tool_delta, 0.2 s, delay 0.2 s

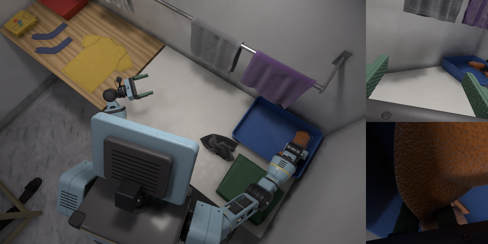R 617 1238 262, 51 85 14, -75 35 56, 20. L -231 970 582, 96 1 30, 30 -1 -96, 101. Base. Camera 1267, -4 94 35, 100 5 0

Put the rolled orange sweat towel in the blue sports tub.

R499514498489500499497 L500500500
